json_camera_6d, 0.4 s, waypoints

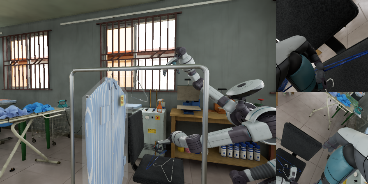R 346 -189 1437, 12 99 0, -96 11 26, 119, tips 21 -14 152, 30 130 154, 6 130 155. L 214 636 1448, -33 90 -28, 93 36 8, 0, tips 24 -48 133, 28 -65 136, 9 -55 81. Camera 1247, 1 -100 -4
{"right": {"position": [0.346, -0.189, 1.437], "rotation": [-0.255, 0.029, -0.967, -0.960, 0.113, 0.257], "gripper": 0.119, "thumb": [0.021, -0.014, 0.152], "index": [0.030, 0.130, 0.154], "middle": [0.006, 0.130, 0.155]}, "left": {"position": [0.214, 0.636, 1.448], "rotation": [-0.171, 0.240, 0.956, 0.928, 0.364, 0.075], "gripper": 0.000, "thumb": [0.024, -0.048, 0.133], "index": [0.028, -0.065, 0.136], "middle": [0.009, -0.055, 0.081]}}

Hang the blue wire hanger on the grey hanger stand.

{"right": {"position": [0.346, -0.188, 1.437], "rotation": [-0.255, 0.030, -0.967, -0.960, 0.113, 0.257], "gripper": 0.119, "thumb": [0.021, -0.014, 0.152], "index": [0.030, 0.130, 0.154], "middle": [0.006, 0.130, 0.155]}, "left": {"position": [0.181, 0.560, 1.451], "rotation": [0.032, 0.304, 0.952, 0.738, 0.635, -0.228], "gripper": 0.000, "thumb": [0.025, -0.050, 0.132], "index": [0.029, -0.062, 0.133], "middle": [0.009, -0.055, 0.081]}}
